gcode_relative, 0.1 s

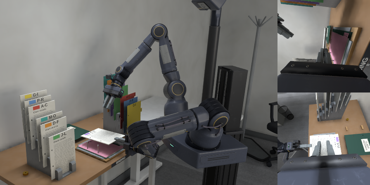R 442 -269 250, 50 39 -78, 62 -79 0, 18. L 401 -171 85, 62 -78 -5, -3 4 -100, 3. Base. Camera 718 1175 746, -29 -92 -27, -95 29 4

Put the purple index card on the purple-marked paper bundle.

T1 G91 G1 X0.0 Y-7.4 Z13.0 A0.3 B-0.9 C0.0 S14.2
T2 G91 G1 X3.4 Y2.2 Z0.1 A0.0 B0.0 C0.0 S0.0
